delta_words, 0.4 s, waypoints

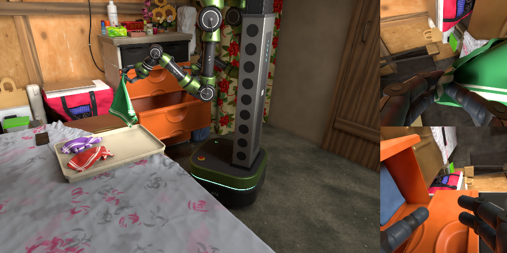R -74 450 1890, -92 31 -23, -30 -95 -7, 36, tips 0 -27 145, 12 26 147, -12 26 147. L -366 342 1444, -90 31 31, 19 91 -36, 0, tips 0 8 143, 12 -6 147, -12 -5 147. Base. Camera 1192, 0 41 91, 100 0 0

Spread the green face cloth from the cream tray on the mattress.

R right 0 close 1t500501500i500500500m500500500 L right 10 up 41 away 51 tipaway 13 ccw 3t500476486i500522487m500522487 B500500500
